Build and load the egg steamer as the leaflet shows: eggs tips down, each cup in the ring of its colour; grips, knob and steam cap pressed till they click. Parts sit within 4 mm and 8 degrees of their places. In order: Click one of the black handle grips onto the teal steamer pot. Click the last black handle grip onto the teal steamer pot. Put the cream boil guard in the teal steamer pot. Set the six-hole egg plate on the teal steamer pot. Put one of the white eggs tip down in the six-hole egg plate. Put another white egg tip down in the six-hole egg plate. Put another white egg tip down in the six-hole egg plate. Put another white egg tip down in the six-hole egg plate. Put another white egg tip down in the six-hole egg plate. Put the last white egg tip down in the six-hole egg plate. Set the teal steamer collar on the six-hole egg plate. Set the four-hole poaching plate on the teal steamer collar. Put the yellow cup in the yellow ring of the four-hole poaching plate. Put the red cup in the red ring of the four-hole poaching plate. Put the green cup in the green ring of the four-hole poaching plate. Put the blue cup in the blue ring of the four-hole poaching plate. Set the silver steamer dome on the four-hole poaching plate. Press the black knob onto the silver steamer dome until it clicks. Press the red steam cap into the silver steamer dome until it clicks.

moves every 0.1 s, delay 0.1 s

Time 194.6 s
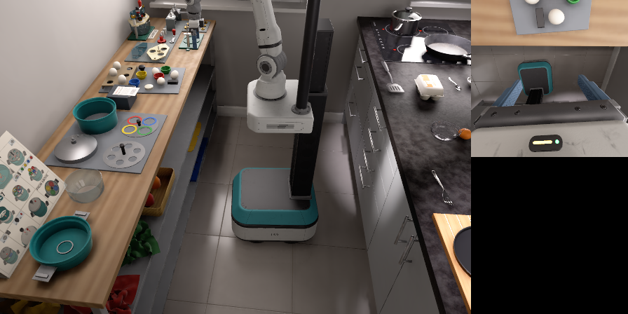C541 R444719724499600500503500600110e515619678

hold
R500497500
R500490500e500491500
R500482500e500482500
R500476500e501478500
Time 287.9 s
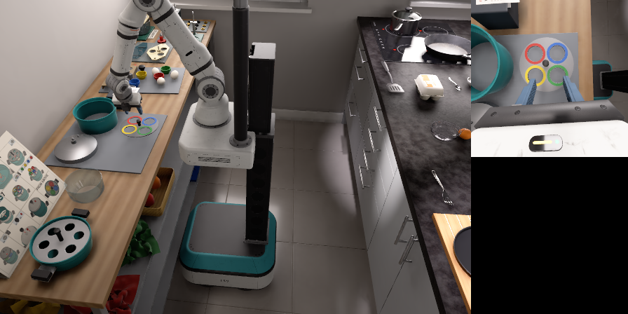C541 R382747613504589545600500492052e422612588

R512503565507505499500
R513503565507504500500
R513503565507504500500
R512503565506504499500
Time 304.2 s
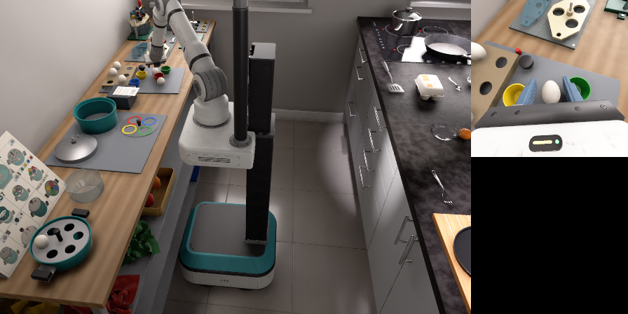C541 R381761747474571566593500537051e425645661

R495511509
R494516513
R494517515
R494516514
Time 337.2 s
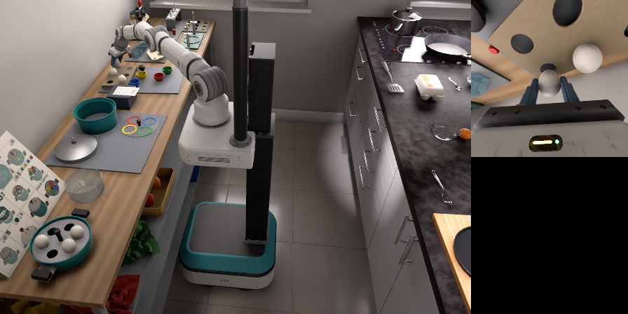C541 R325757752457586526449500414042e407682667

R501457460500492500500
R502465447500490500500
R501474439499488499500
R501481436499487499500
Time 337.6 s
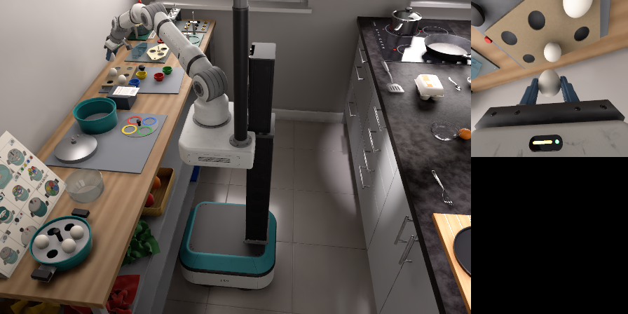C541 R325742734454586521459500409042e409659659

R501486434499487500500
R501489432499486500500
R501491432499485499500
R501494432499484499500
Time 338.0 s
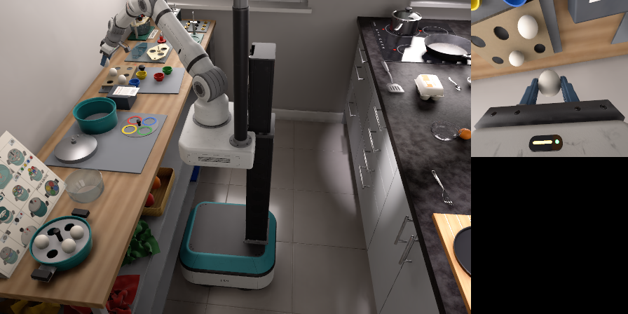C541 R326736705451587511478500402042e412639646

R501495432499483500500
R501496432499483500500
R501497432499483500500
R501499432500482500500
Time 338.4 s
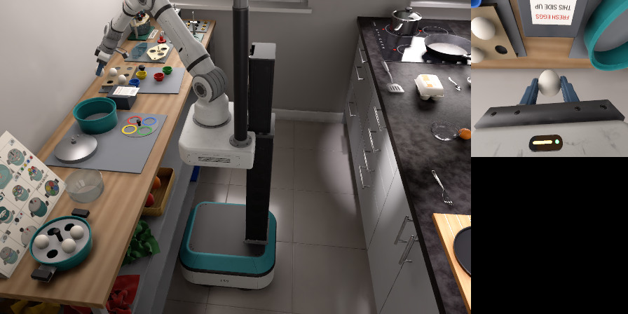C541 R327734676450587499503500400042e415628633

R501499432500482500500
R502499431499482500500
R502500431499481499500
R502501432499481499500
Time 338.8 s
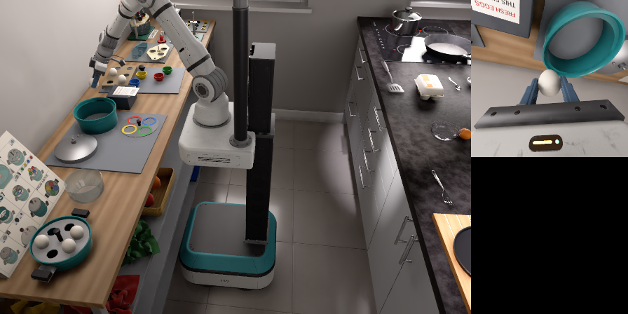C541 R328734646452587486529500404042e416621621

R502502432499481500500
R502502432499481500500
R502501433499481500500
R502502433499481500500
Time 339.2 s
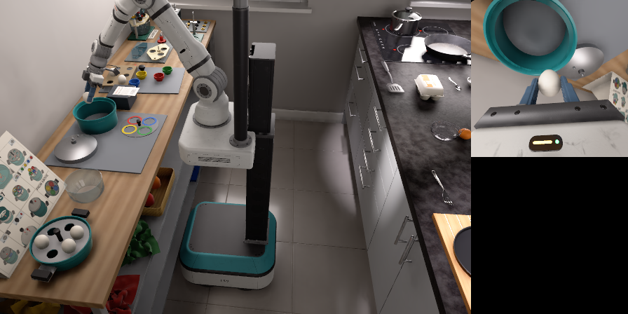C541 R329734616459587473555500416042e415618611

R503503432499481500500
R503503433499482500500
R503503433500482500500
R503503434500481499500
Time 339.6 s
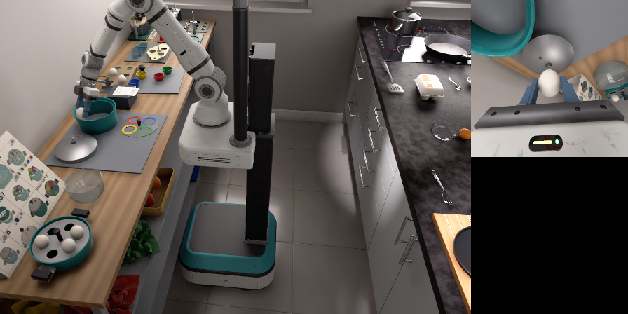C541 R330736587468587463575500434042e413617600

R503503434499481499500
R503504434499482500500
R503504434499483500500
R503504434499483500500
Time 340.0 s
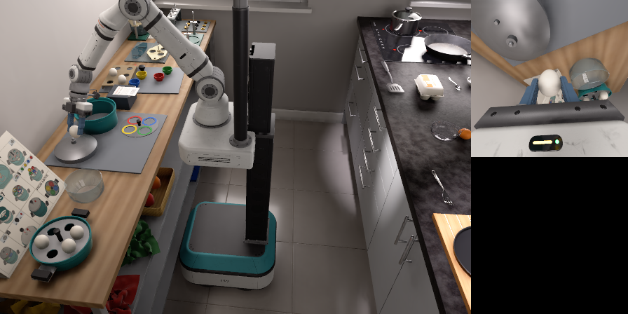C541 R332738554481587455592499461042e408620585

R503505435500483500500
R503505435500483500500
R503505435499483500500
R503505435499484500500
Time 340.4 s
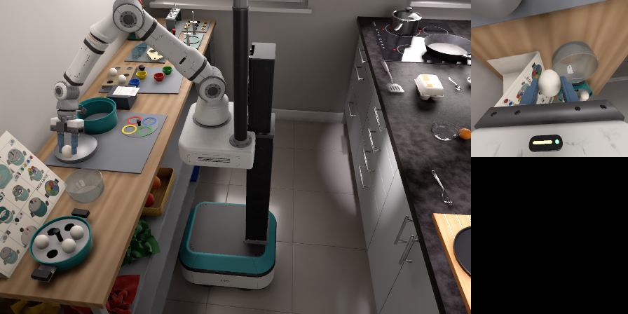C541 R334740528492587452598499483042e405624575

R502505435499485500500
R503506435499485500500
R503507435500485500500
R502507436500486500500
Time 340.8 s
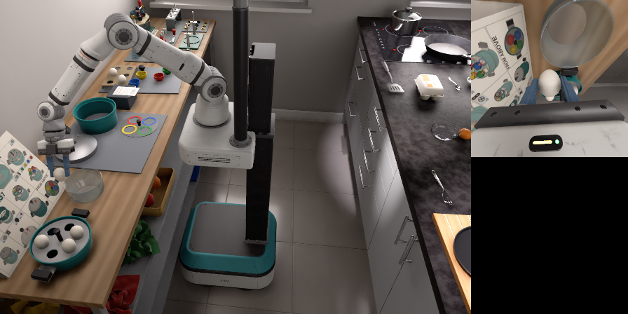C541 R335743500504587451600499506042e400633561

R502507436499487500500
R502508437499488500500
R502508442499490500500
R502509450500492500500
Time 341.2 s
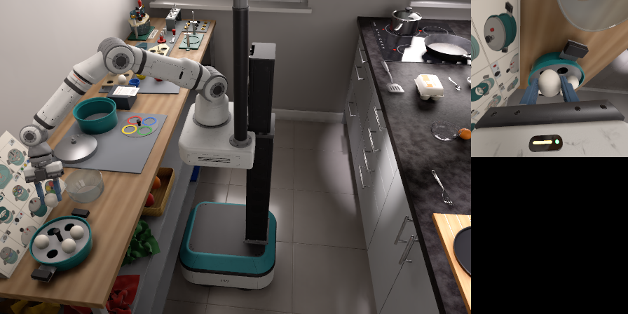C541 R337746472514587453597498526042e397647545

R501509465500494500500
R500509478499496500500
R500505490
hold
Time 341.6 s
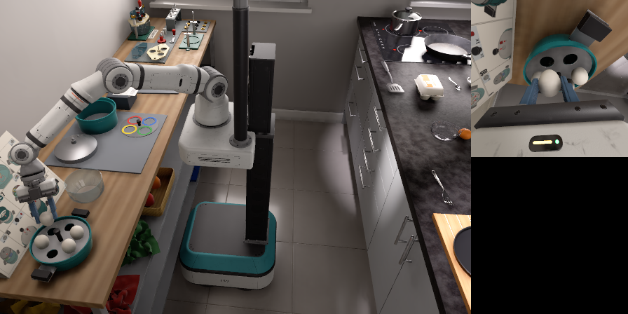C541 R337750458518587454594498534042e395660535

R500499500
hold
R500501500
R500507500
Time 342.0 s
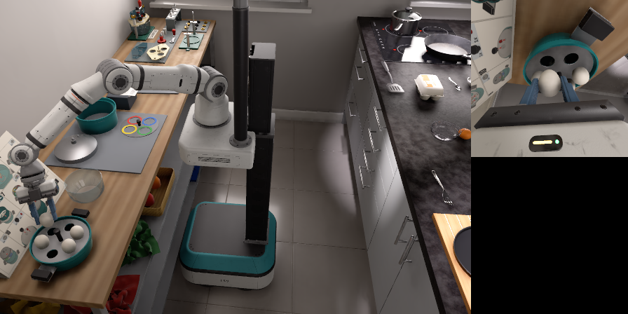C541 R337750458518587454594498533042e395660535

R500513499499500501500
R500519499
R500521499
R500517499
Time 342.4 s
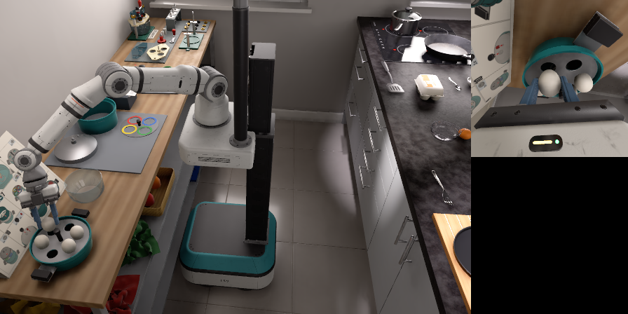C541 R337757457517587453594499533042e394663534

R500512500
R501506501
hold
hold
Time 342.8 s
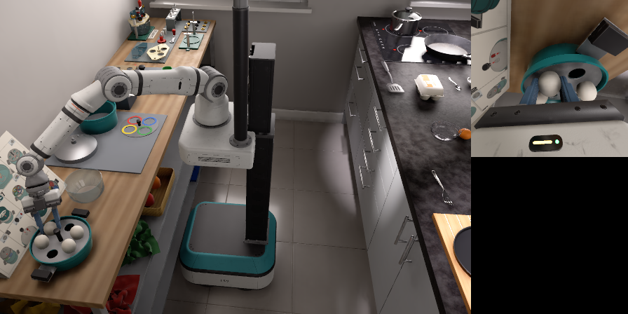C541 R337761457517587453594500533042e393666534

R500499500500500500510
hold
hold
hold
R500498500
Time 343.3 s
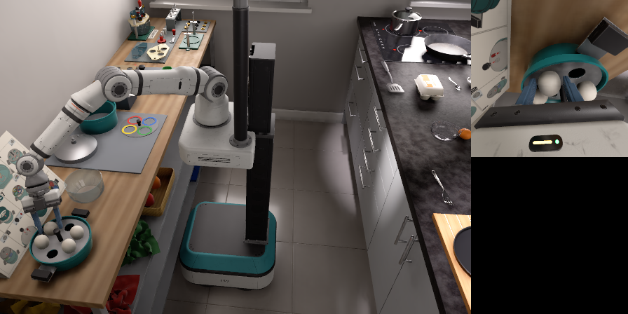C541 R337761457517587453594500533052e393666534

R499490503
R498480509500499500500
R498474524500496500500
R498474541500492500500
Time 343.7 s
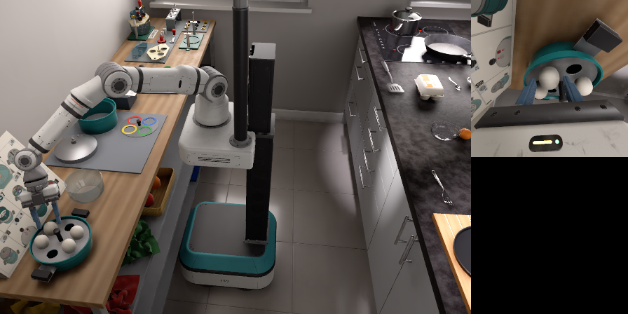C541 R337756460518587453594500535052e393663535

R498481555501488500500
R499489562501485500500
R500494566501483500500
R501496567501482500500
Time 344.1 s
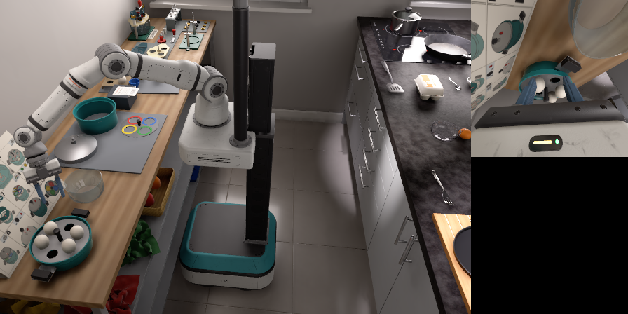C541 R336748484525587458586500552052e392652546

R501497567502481500500
R500497567502480500500
R500498568501479500500
R500498568501479501500
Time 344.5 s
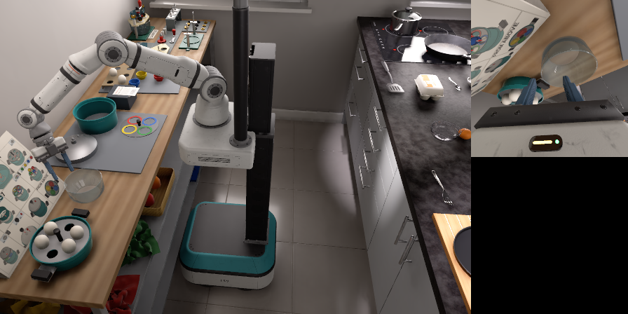C541 R336747517536588469565500576052e389646562

R500498568501478501500
R499498568501477501500
R499499569501477501500
R499499569501476501500
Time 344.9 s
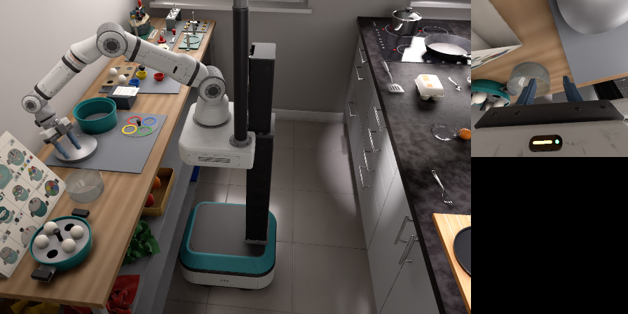C541 R335746543542589481540501591052e388645570

R499499568501476501500
R498500568501476501500
R497500569501475501500
R497499569501475501500
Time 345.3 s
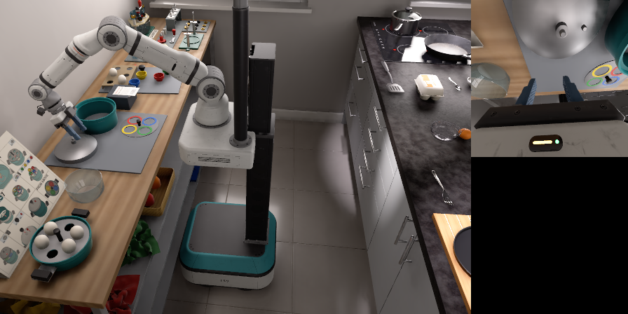C541 R334746573544590497506501600052e387643581

R498499568501475501500
R498500568500475501500
R497501569500475502500
R496501569500475502500
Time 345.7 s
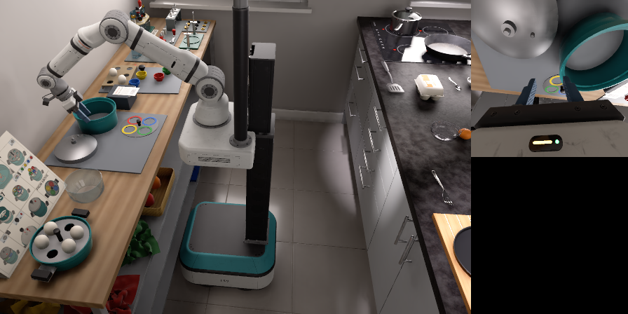C541 R333746602540591512470501595052e387642591

R496500568500475501500
R496500567500475501500
R495501567500476502500
R495501567500476502500
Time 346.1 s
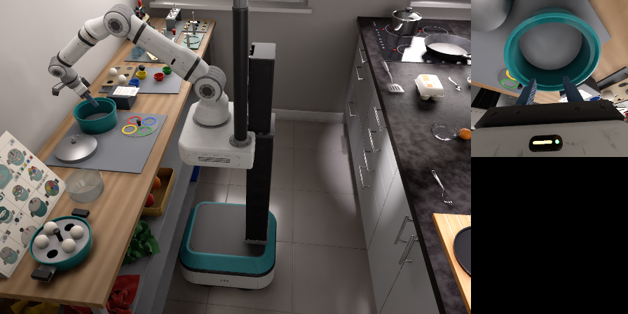C541 R332746631531592524437501578052e389640602

R495501567499476501500
R495502567499477501500
R496502567499477501500
R496502567499478501500
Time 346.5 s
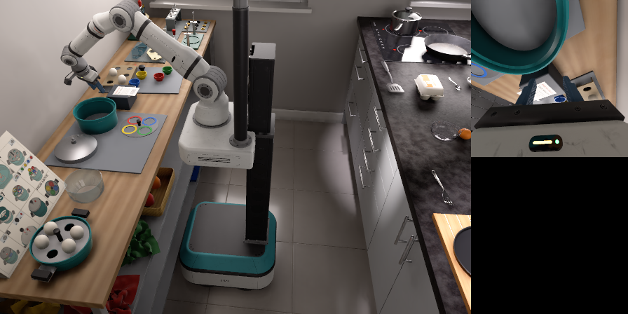C541 R330746661520593532415501552052e392641615

R495502566500479501500
R495503566500479501500
R495503566499480501500
R496504566499481501500
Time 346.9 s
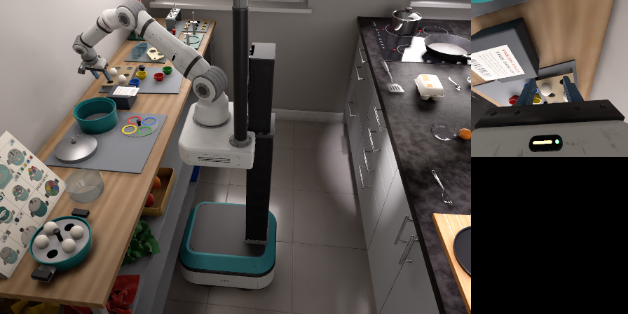C541 R328747689509593535403500523052e394646628

R496505566499482500500
R495506564500483500500
R495507558500485501500
R497508550500488501500
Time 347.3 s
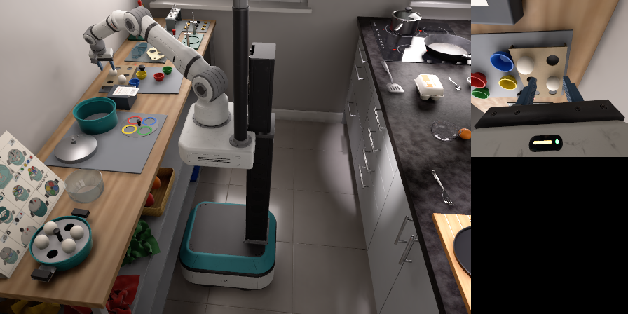C541 R326750720499594534400501494052e396661647

R498510536500492501500
R498512522500495500500
R498507510
hold
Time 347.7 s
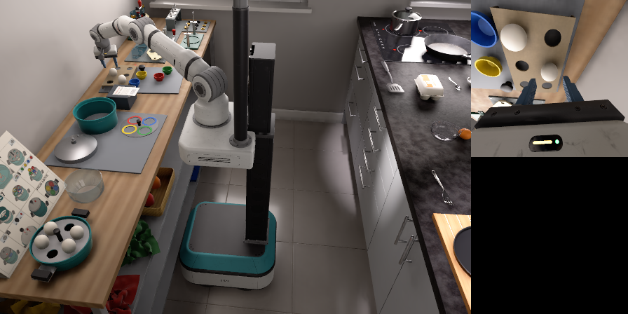C541 R326754731496594534401501486052e396671652

R500499500
hold
R500502500
R500507501
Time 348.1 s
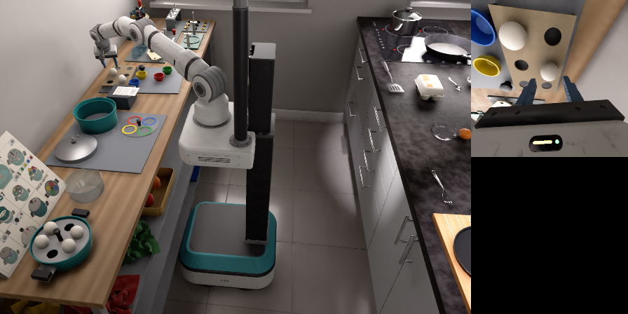C541 R325754731496594534401500486052e396673653

R500514503
R500522506
R499525507
R499522506
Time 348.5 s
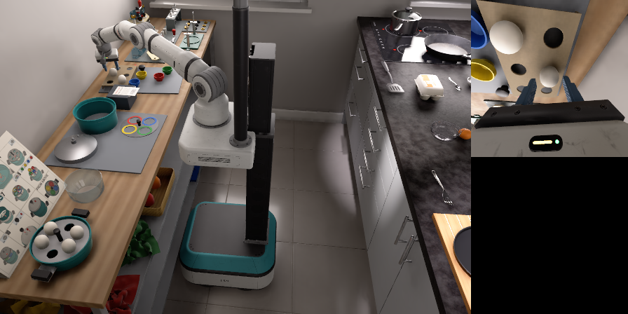C541 R325762733496594534401501486052e395681655

R499515505500500501500
R500507503
hold
hold
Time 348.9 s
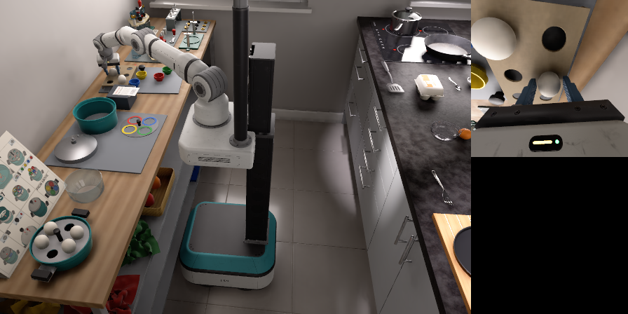C541 R325767735495594534401500486052e395685656

R500500500500500500487
hold
hold
hold
hold
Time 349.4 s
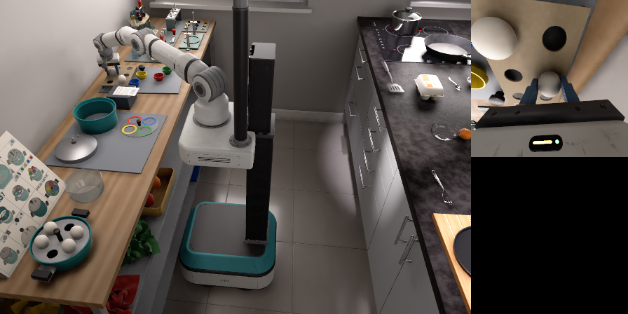C541 R325767735495594534401500486042e395685656

hold
R500488500
R500477496
R501472478500498500500
R503475458500495500500
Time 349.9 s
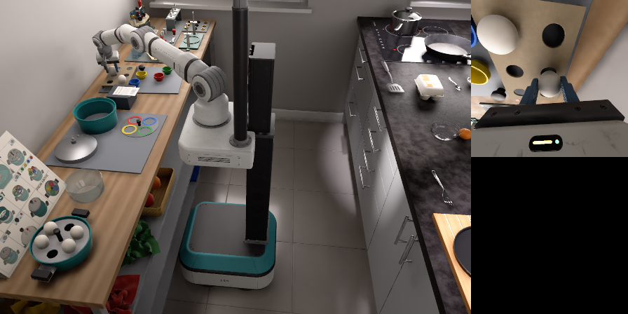C541 R325762734495594534401500486042e395681655

R504477443500494500500
R505481437499494500500
R505485434499493500500
R505487433499492500500
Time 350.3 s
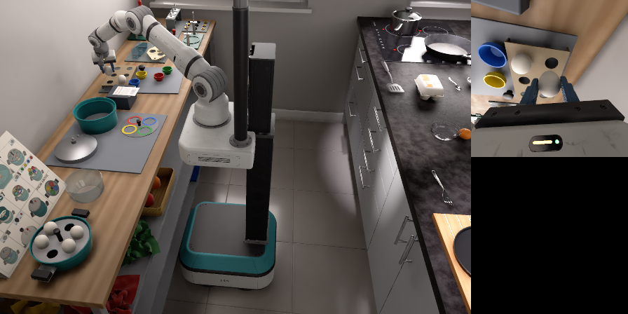C541 R326752712492594533402499478042e397654643

R504488433499492500500
R504488433499492499500
R504489433499491499500
R504489433499491500500
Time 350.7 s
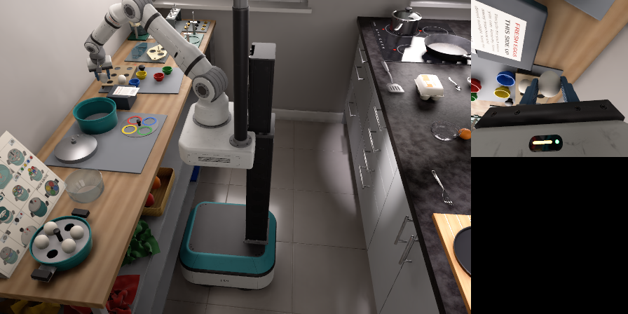C541 R328747683488594532406499467042e401637628

R504490433498491500500
R504490433498490500500
R504490433499490500500
R504490433499490499500
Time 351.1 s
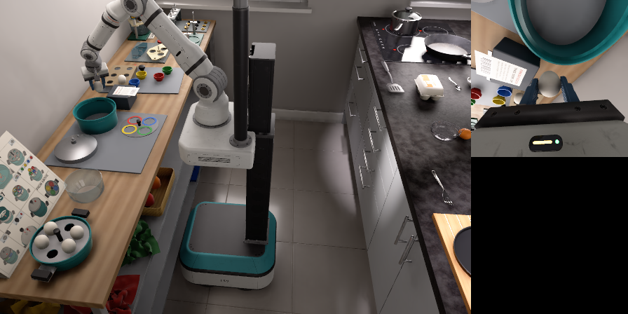C541 R330742653483594528412498453042e406626613

R503491433499490499500
R503491433499490500500
R503491433499490500500
R504491433498489499500
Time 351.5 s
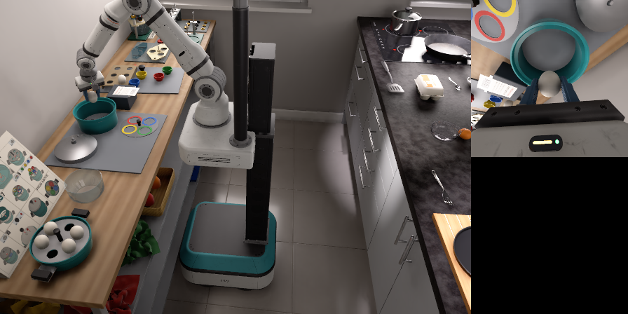C541 R332738624479595525420498441042e411619599

R503492433498489499500
R503492433499489500500
R503493432499490500500
R503493432499490500500
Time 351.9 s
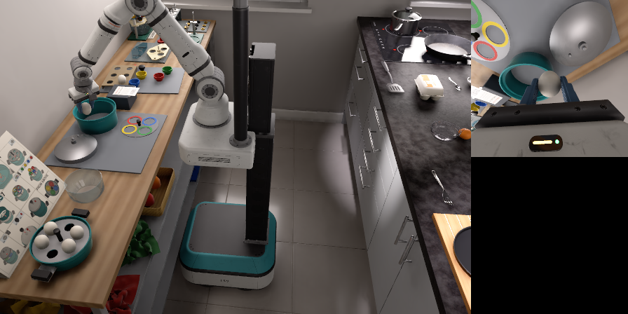C541 R334734591476595520432498427042e417615584

R503493432499489499500
R503493432499489499500
R503494432499489500500
R503495432498489500500
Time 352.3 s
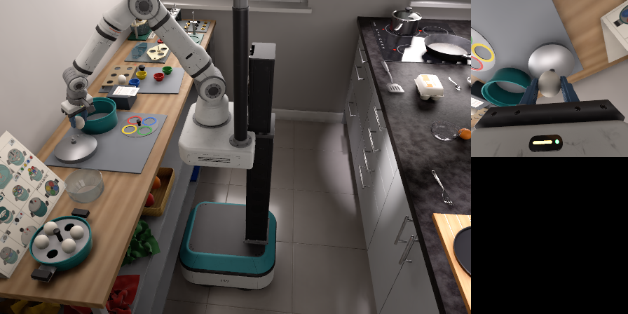C541 R336731565474595516443498418042e419614575

R503495433498490499500
R503495432499490499500
R503496432499489500500
R504498432499490500500
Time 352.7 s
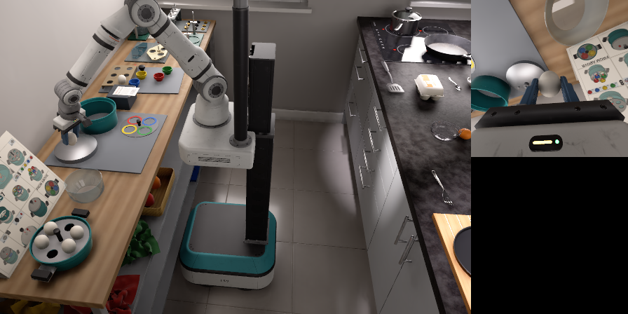C541 R338729535473596510456497410042e420617564

R504498432499490500500
R504499432499490499500
R504500432499491499500
R504501432499491500500
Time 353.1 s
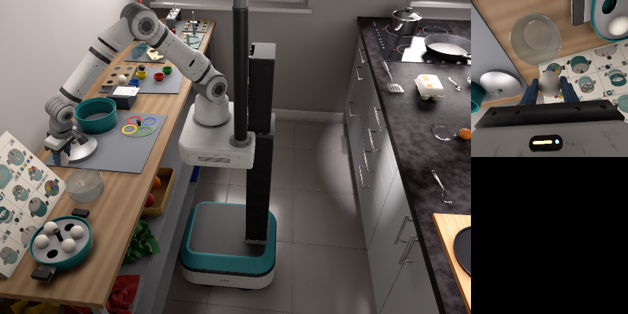C541 R340728505472596505471496405042e419623551

R504503432499491500500
R504505433499491500500
R503508433499492500500
R504511434499492500500
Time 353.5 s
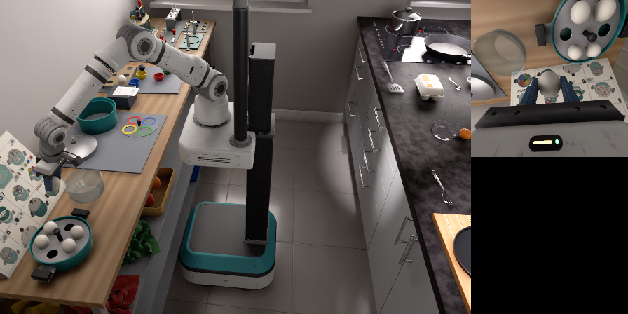C541 R342729476472596501484496401042e417634536

R504517435499492500500
R503522438499493500500
R503530448499495500500
R502535461499496500500
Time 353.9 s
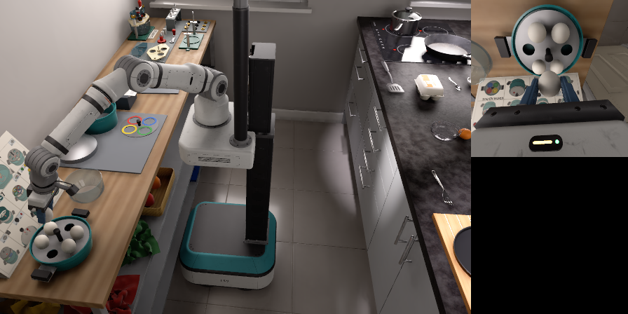C541 R344736447473596497495496400042e415654519

R501532478499497500500
R499525491
R499514497
R500505500500499500500
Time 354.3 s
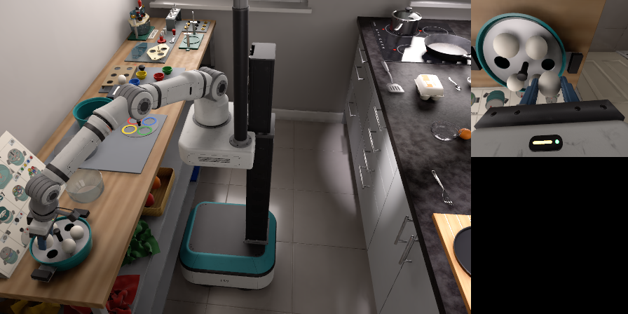C541 R345750436473596495499495400042e413671512

hold
hold
hold
hold
